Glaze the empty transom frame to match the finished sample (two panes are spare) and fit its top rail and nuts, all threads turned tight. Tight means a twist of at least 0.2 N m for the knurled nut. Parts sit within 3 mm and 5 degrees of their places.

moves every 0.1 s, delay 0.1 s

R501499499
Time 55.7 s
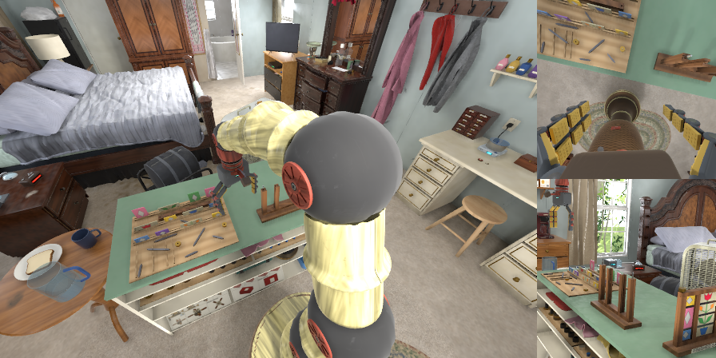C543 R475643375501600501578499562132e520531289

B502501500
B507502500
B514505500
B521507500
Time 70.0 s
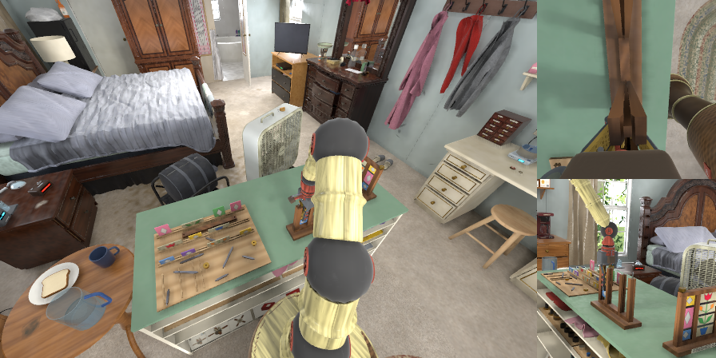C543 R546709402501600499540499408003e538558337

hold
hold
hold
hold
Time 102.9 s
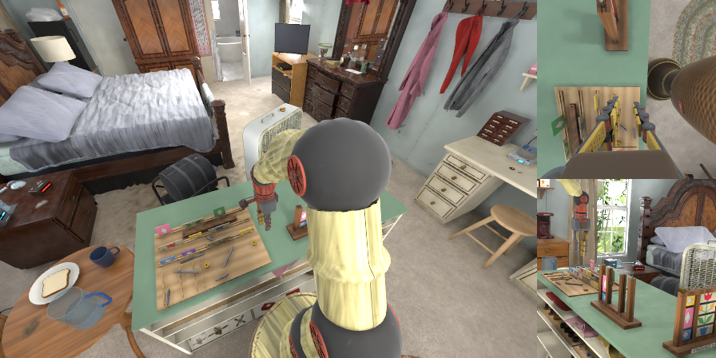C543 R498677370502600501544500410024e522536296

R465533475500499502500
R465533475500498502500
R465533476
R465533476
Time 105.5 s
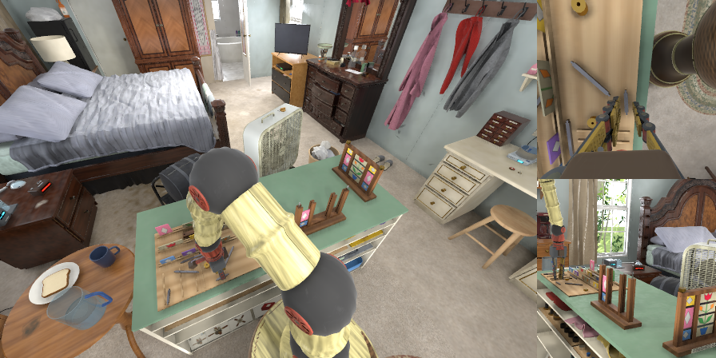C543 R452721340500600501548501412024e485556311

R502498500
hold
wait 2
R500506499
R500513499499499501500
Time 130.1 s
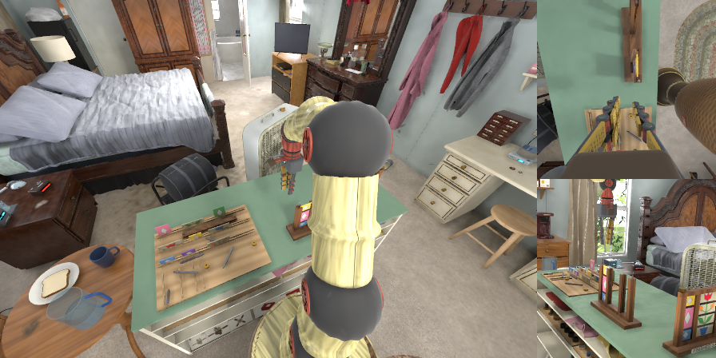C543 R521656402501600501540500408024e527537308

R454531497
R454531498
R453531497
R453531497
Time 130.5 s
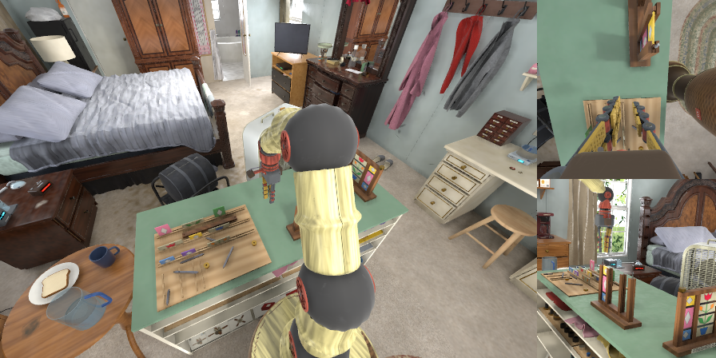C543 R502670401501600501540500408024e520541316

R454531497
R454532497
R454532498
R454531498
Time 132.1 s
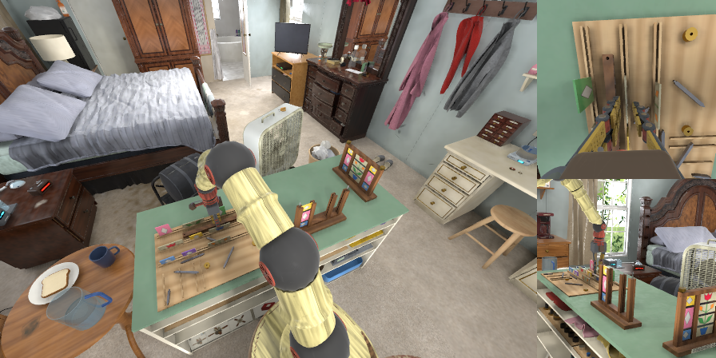C543 R439715399500600501540501408024e483571337

hold
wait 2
R502498500
R503498501
hold
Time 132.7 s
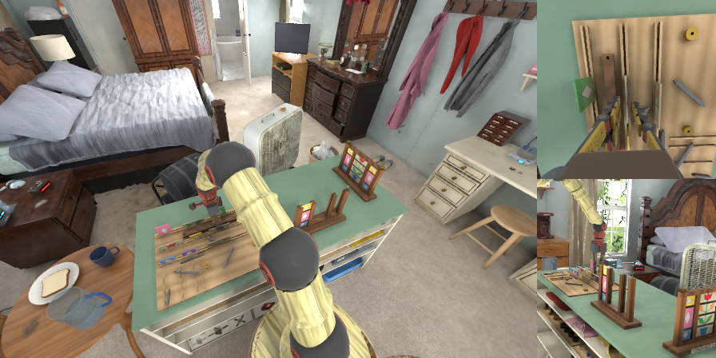C543 R438715399500600501540501408024e483571337

hold
hold
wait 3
R501505499
R500512498
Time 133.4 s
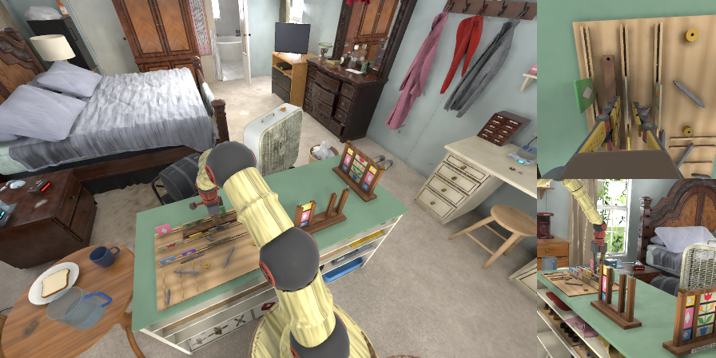C543 R439715400500600501540501408024e483571338

R500517498
R500514500
R502507500
R502501500
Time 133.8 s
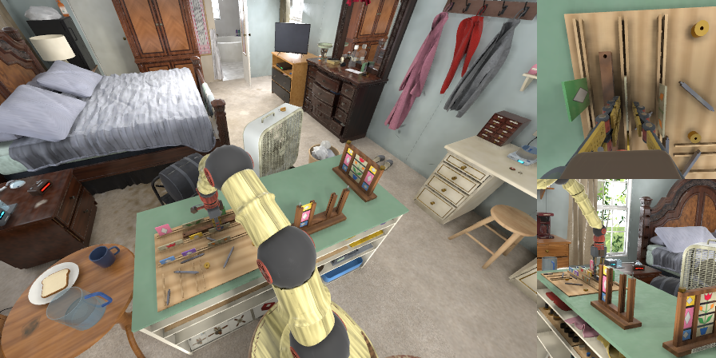C543 R439722399500600501540501408024e481575339

hold
R501498499500499500476
hold
hold
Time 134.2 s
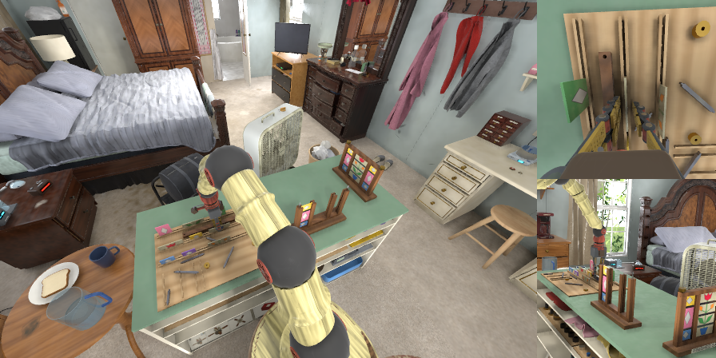C543 R439722399500600501541501409024e481575340

hold
hold
hold
hold
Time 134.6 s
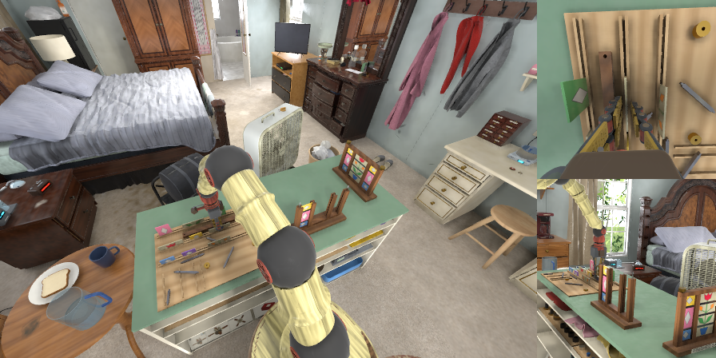C543 R439722399500600501541501409014e481575340

hold
hold
hold
hold
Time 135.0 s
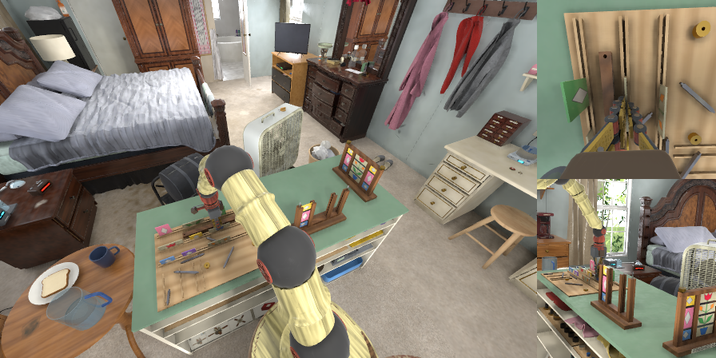C543 R439722399500600501541501409003e481575340

hold
R501494500
R501488500
R502478500
R504470499
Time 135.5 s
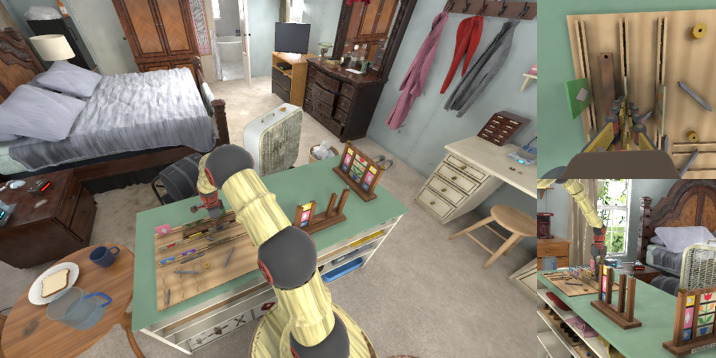C543 R439719399500600501541501409003e481574339

R510463500
R517461500
R527462502
R536467503
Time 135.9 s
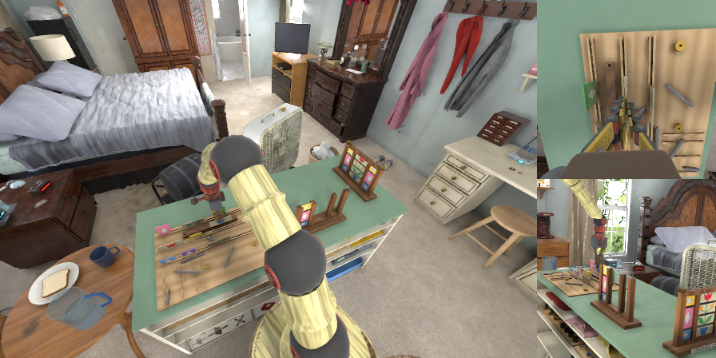C543 R443704400500600502541502409003e487565334

R544472504500501499500
R548476504500501498500
R551478504
R551478504500500498500
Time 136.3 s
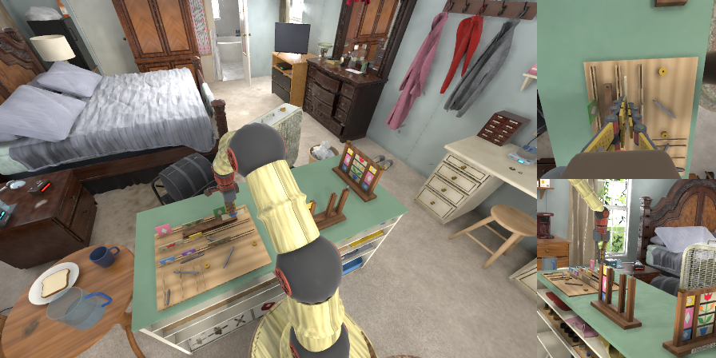C543 R461693402500600502540501408003e498556330

R551477504
R551477504500500498500
R551478504
R551478504500500498500
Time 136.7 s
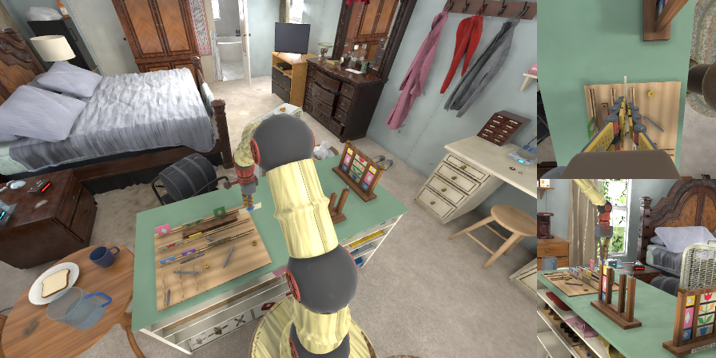C543 R483684404502600502540501408003e509549325

R551478503
R551477504501500498500
R551477504
R551477504500500498500
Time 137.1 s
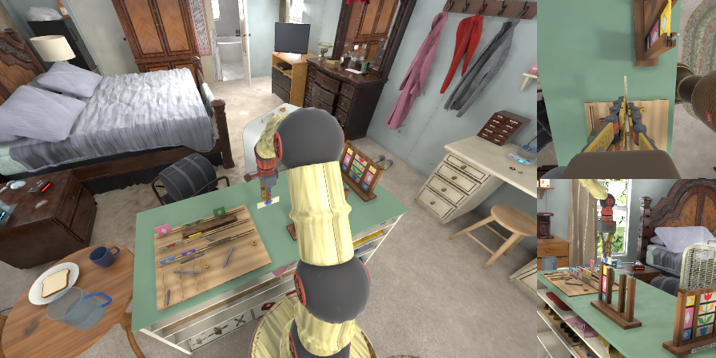C543 R504675406503600503540501408003e519544320

R551479504500500498500
R551481504
R552485504501500498500
R552488504501500497500
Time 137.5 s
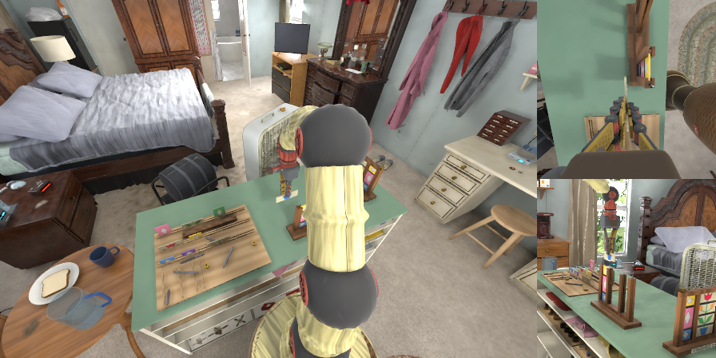C543 R526667408504600503540501408003e527542317

R553492503
R554495504
R553498504501500498500
R549500504
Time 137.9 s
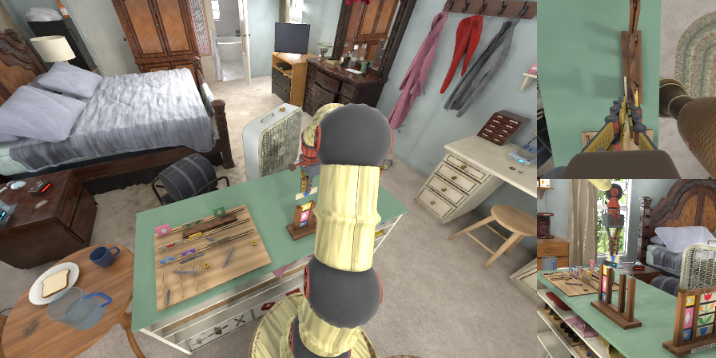C543 R548665410506600503540501408003e534541317

R541501503
R532501502500500498500
R521501501
R511502500
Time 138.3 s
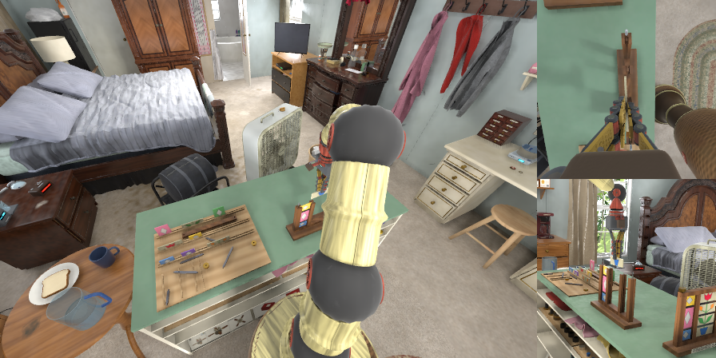C543 R564666411507600504540500408003e539543319

R505500499501500499500
Re501498506
hold
hold
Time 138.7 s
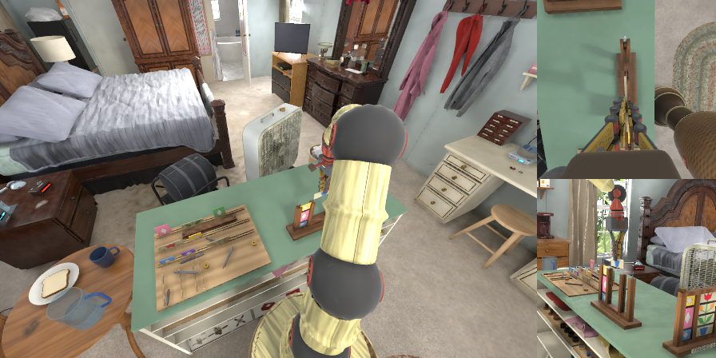C543 R567666411508600504540501408003e541543320

hold
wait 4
R498498497
hold
hold
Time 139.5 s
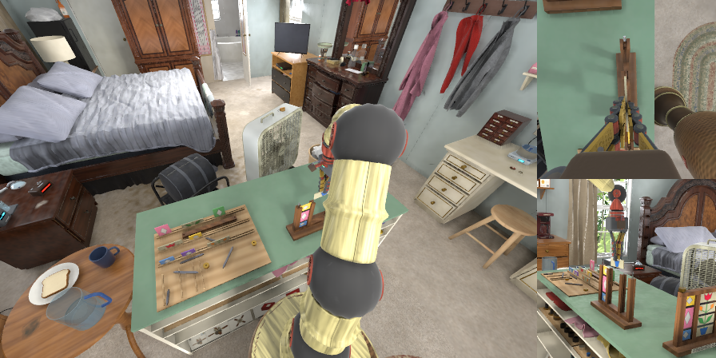C543 R566666411508600504540501408003e541543320

hold
hold
R500502498
R501505497499500500500
R501506497
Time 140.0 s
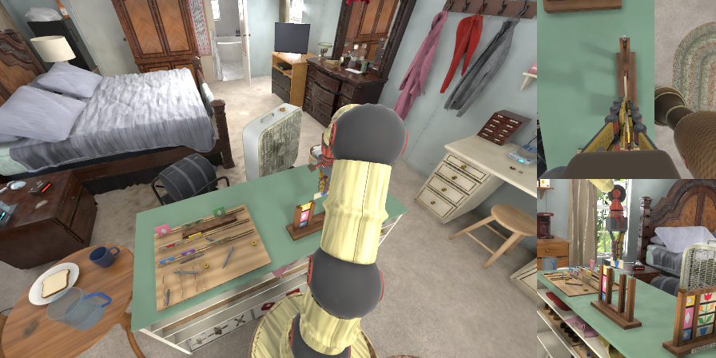C543 R566667411508600504540501408003e541543320

R500504498
R499504498
R499504498
R499503498
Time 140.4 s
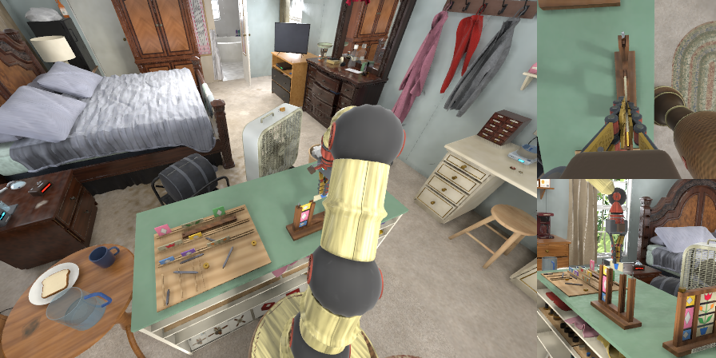C543 R566670410508600503540500408003e541544321

hold
R499500498499500502500
R500501499498500505500
R500502499498500506500
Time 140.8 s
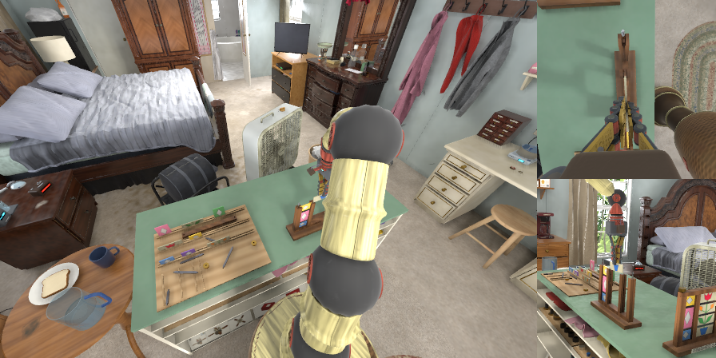C543 R566671410508600503540500408003e541544322

R500504499498500505500
R500510498
R500517498
R500527498
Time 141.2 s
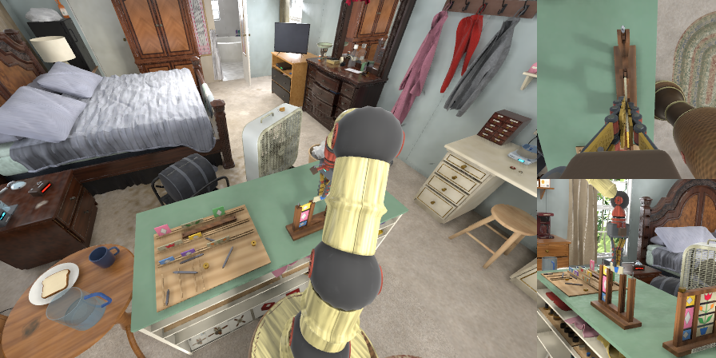C543 R566674411501600500540499408003e543546325

R500536498
R500544498
R500546498
R500546498
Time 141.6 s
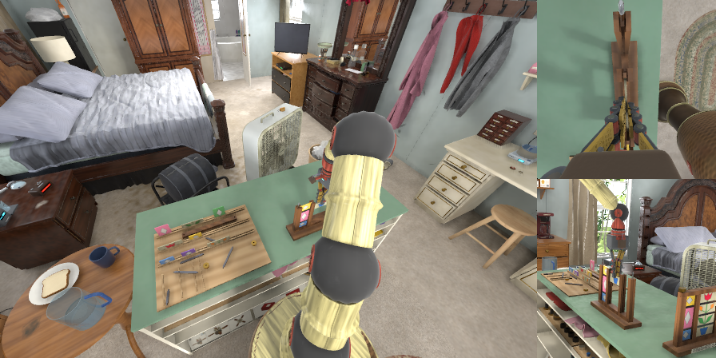C543 R567689411501600500540499408003e545552332

R500544498
R500537498
R500529498
R500521499
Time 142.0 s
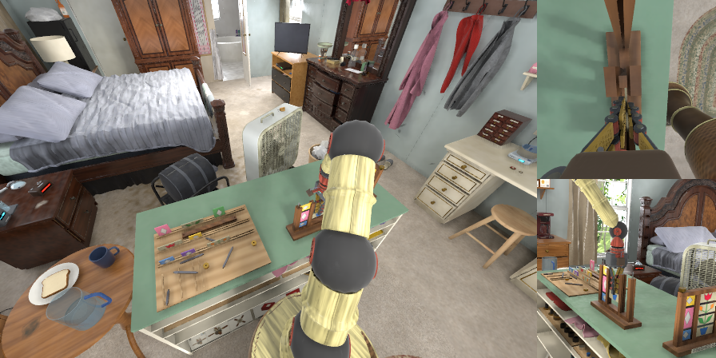C543 R567708410501600500540499408003e548561341

R500515498
R500507498
hold
hold
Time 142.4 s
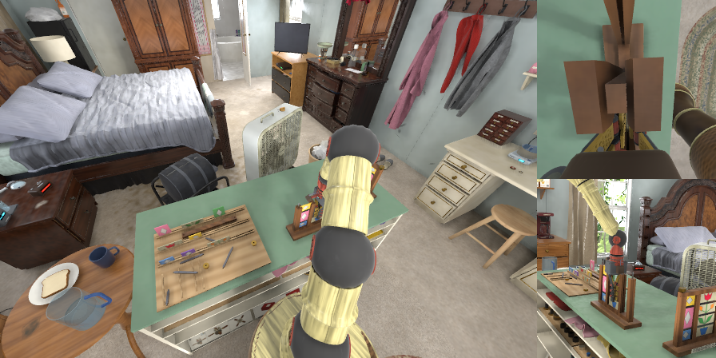C543 R567715410501600500540500408003e549565344

R500498499500500500518
hold
hold
hold
hold
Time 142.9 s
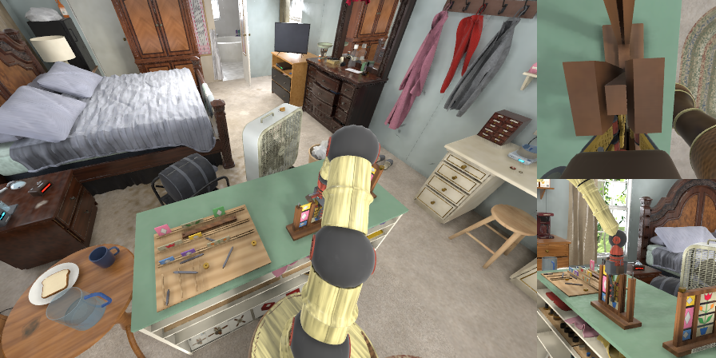C543 R567715410501600500540500408008e549565344

hold
hold
hold
R499493498
R499487498
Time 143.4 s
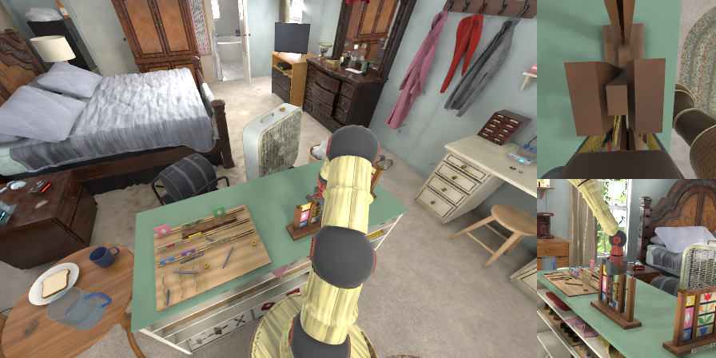C543 R567715410501600500540500408024e549565344

R500477499
R500468499
R500457498
R500449498
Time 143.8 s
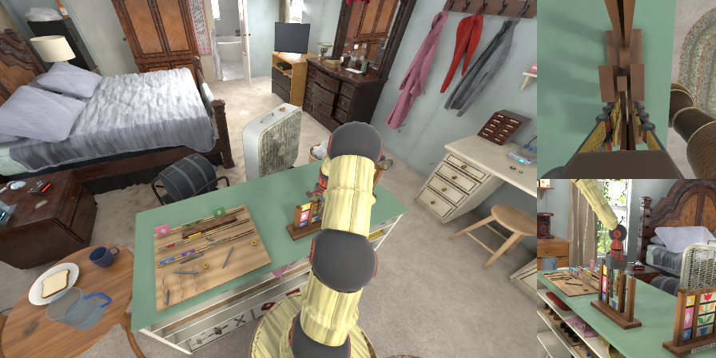C543 R567707410501600500540500408024e548560340

R500443499
R500442499
R499442499
R499443499
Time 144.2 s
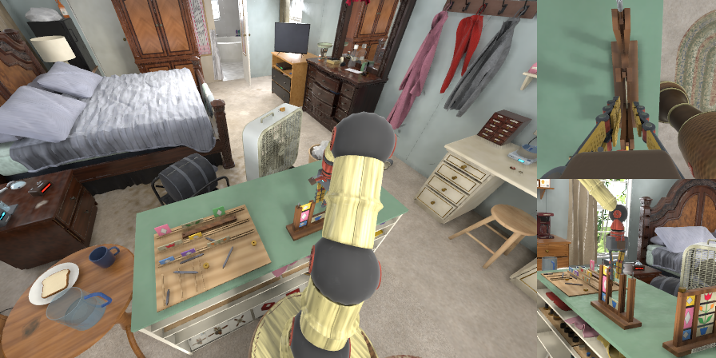C543 R567684411501600501540500408024e545550329

R500442499
R500442499
R500442499
R499443498
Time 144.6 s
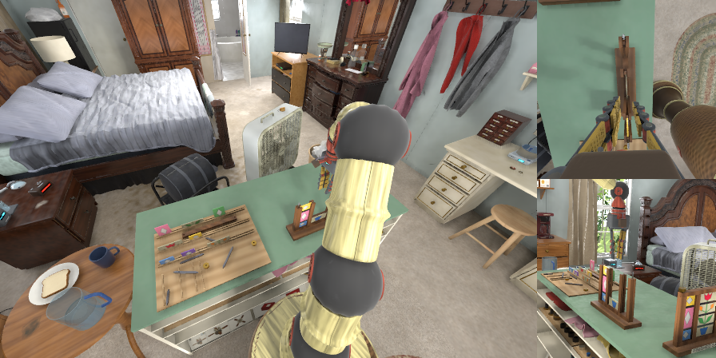C543 R567660411501600501540500408024e542543319

R496451496500499501500
R490462494500497501500
R483479491499496500500
R475494489499495500500
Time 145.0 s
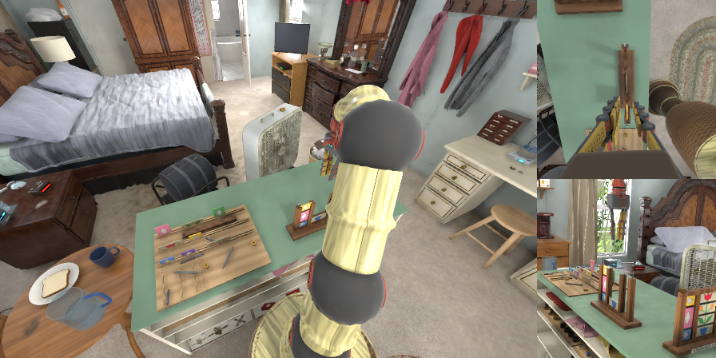C543 R565641410501600501541501409024e540538312

R467511485499493500500
R462523482500492500500
R460529480500491500500
R459531479500491501500
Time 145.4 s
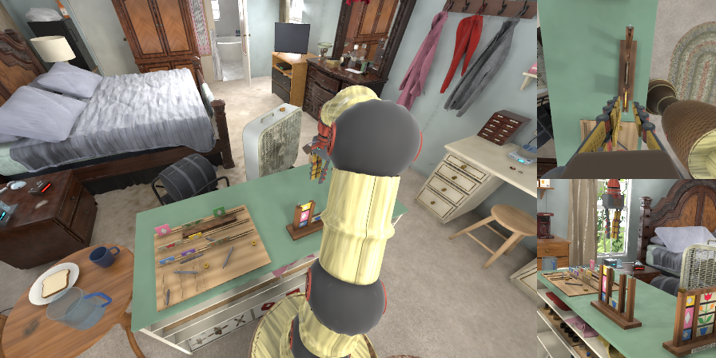C543 R552644405501600500550499413024e535536307

R459531480500491501500
R459531480500491501500
R458531480500491501500
R458530480501491501500
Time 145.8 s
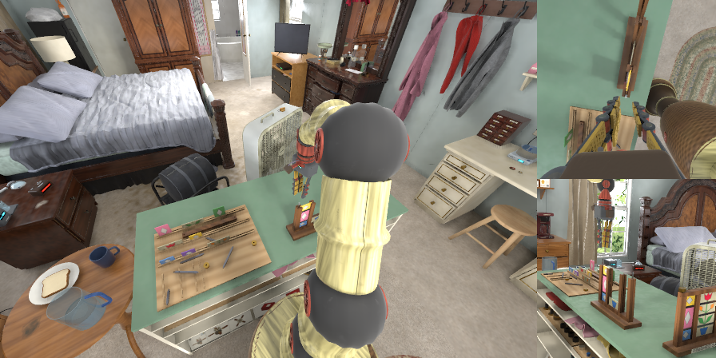C543 R534658397501600500561499421024e531536305

R459531480501491501500
R459531480500490501500
R459531480500490501500
R458531481500491501500
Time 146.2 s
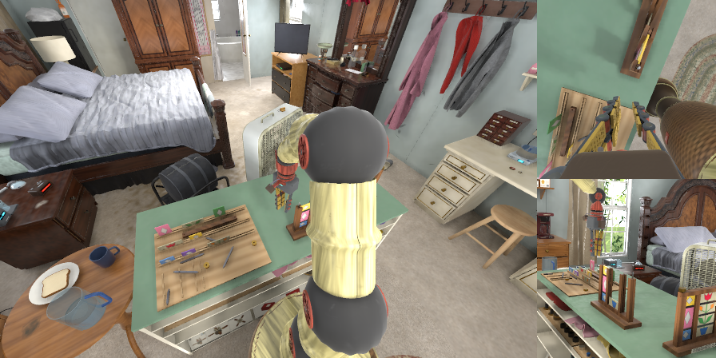C543 R517672389501600500572499430024e526538306

R459532480500491501500
R459531480500491501500
R459531480500491501500
R459531481500491501500
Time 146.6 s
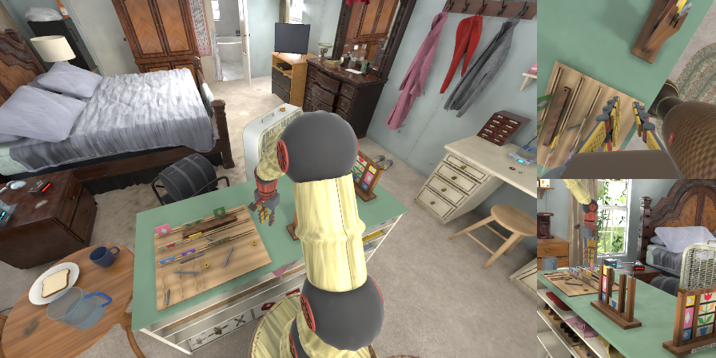C543 R499686381501600500581499441024e519541310

R459532481500491501500
R458532481500491502500
R458531481501491502500
R459531482501491501500
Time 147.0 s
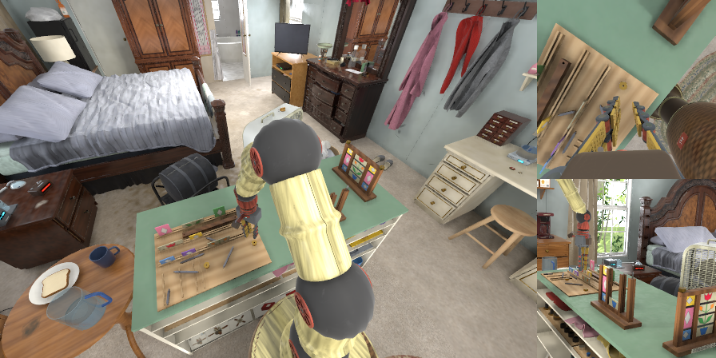C543 R481700374501600500588499452024e508547316

R460530482500491501500
R462529483500491502500
R467525486500493502500
R474520489500494502500
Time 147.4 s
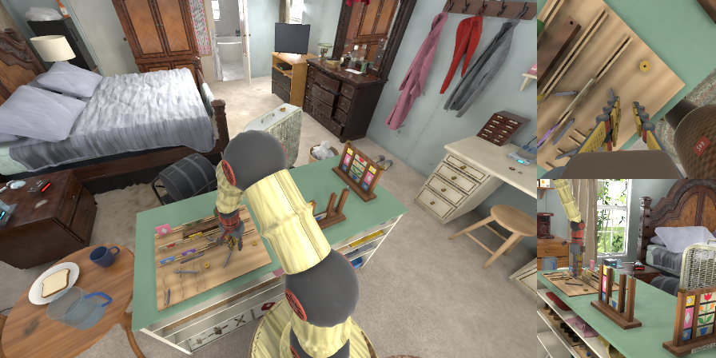C543 R464714366501600501593499464024e496555320

R483513492500496501500
R490507496500498501500
R496502498500499501500
hold
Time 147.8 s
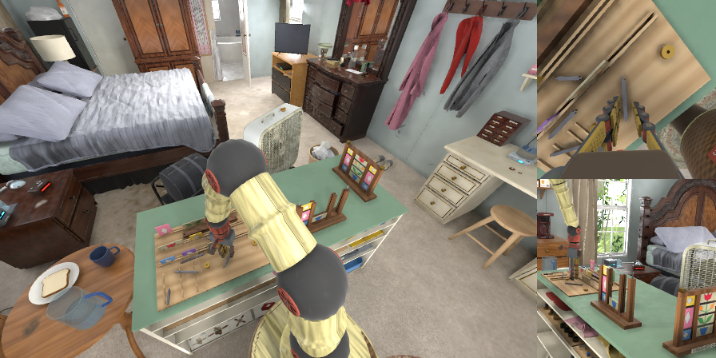C543 R456720362501600501595500470024e489559322

hold
hold
hold
R501499501
R502499502
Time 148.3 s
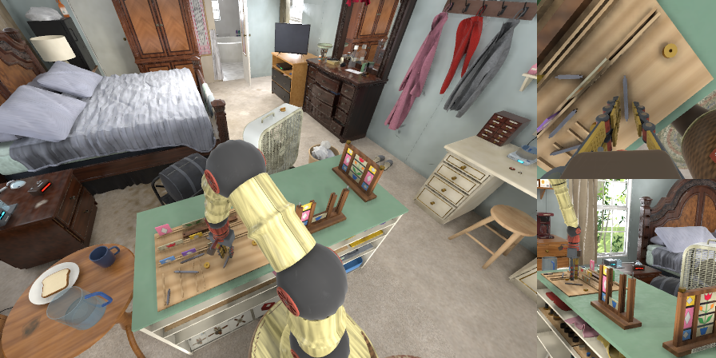C543 R455721362500600501596500471024e488560322

hold
hold
hold
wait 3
R501506500
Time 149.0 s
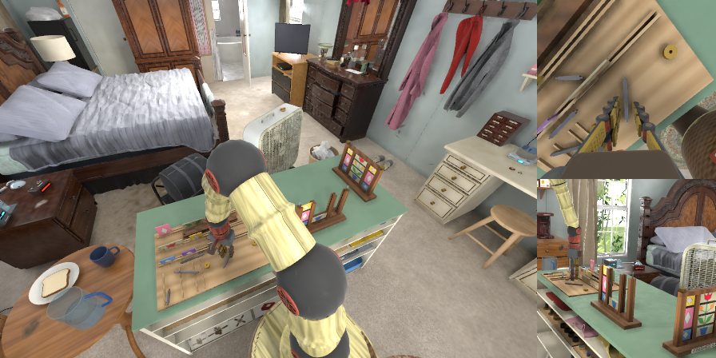C543 R455721363500600501596500471024e489560322

R500513500
R500516499
R500514500
R502509499
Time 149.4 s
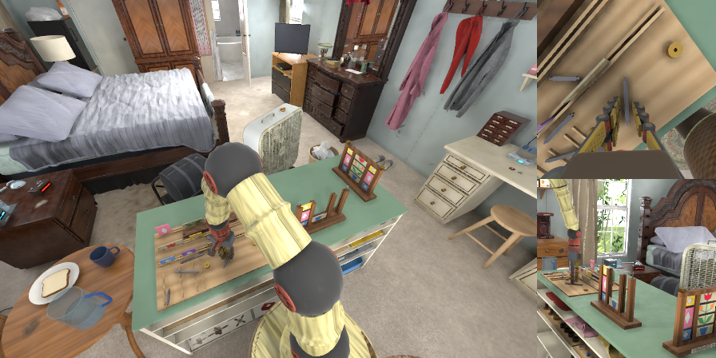C543 R455726363500600501596500471024e486563324

hold
hold
R501498500500500501476
R501498500
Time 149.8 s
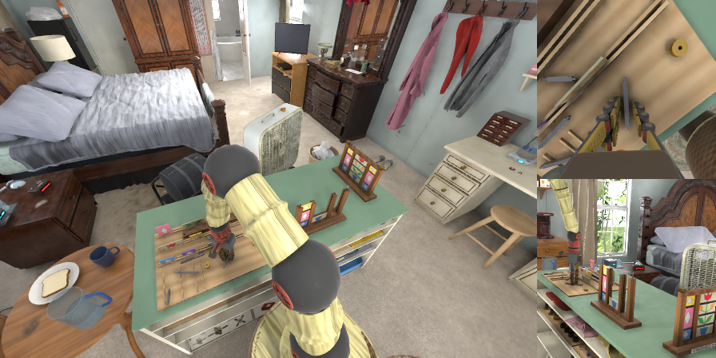C543 R455728362500600501596500471024e486565325

hold
hold
hold
hold
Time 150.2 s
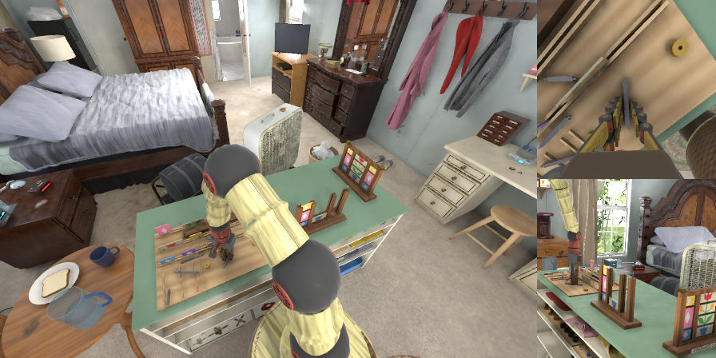C543 R455728363499600500596501471014e486565325

hold
hold
hold
hold
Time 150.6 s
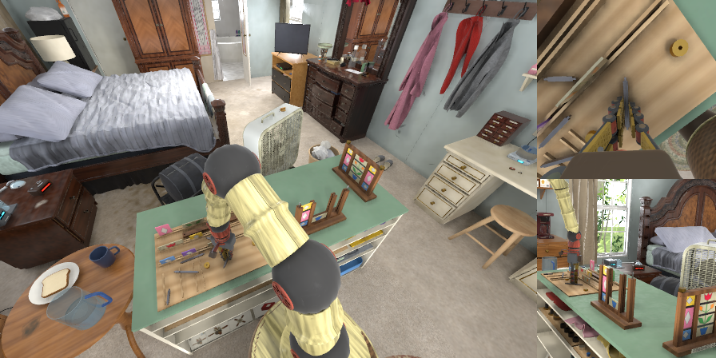C543 R455728363499600500596501471008e486565325

R502494500
R503488500
R507479502500501500500
R512473504500502500500
R520467508500504500500
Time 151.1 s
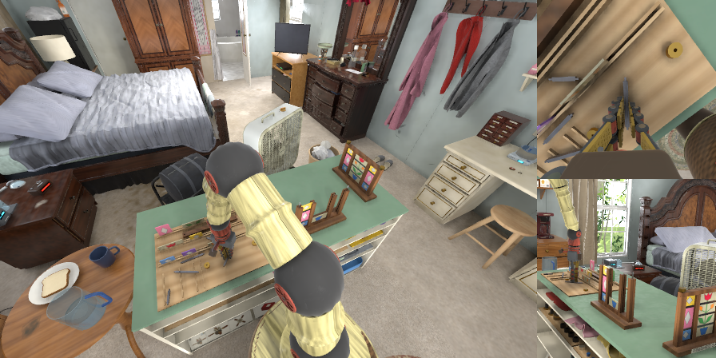C543 R456724363499600501595501470008e488562323

R528464511500506499500
R535462515501508499500
R540463517501509499500
R543465518501509499500
